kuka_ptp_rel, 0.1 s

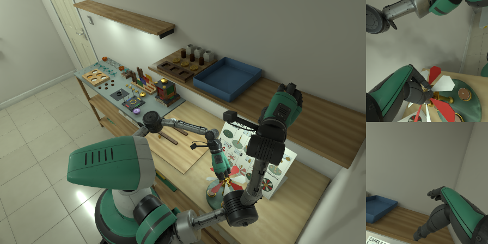R joints 123 32 -10 72 53 -100 21, 465 -303 711, 63 44 -64, 73 -5 68, 96, tips 15 -12 123, 21 106 124, 4 106 125, -13 107 122, -28 104 102. L joints 109 10 -91 80 135 -62 -68, 416 -170 197, 7 -21 -97, 60 79 -13, 0, tips 15 -34 125, 17 -50 125, 6 -44 68, -10 -42 60, -21 -41 54. Torso joints 225. Base. Camera -23 -514 1133, 43 58 -70, 75 -66 -9

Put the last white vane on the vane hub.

L: PTP_REL {A1 0.07, A2 0.07, A3 0.07, A4 0.12, A5 0.00, A6 -0.04, A7 0.12}
L: GRIP(0.7)
L: SET_thumb({thumb_x 0.1, thumb_y 1.2, thumb_z -0.9})
L: SET_index({index_x 0.2, index_y -1.2, index_z -0.2})
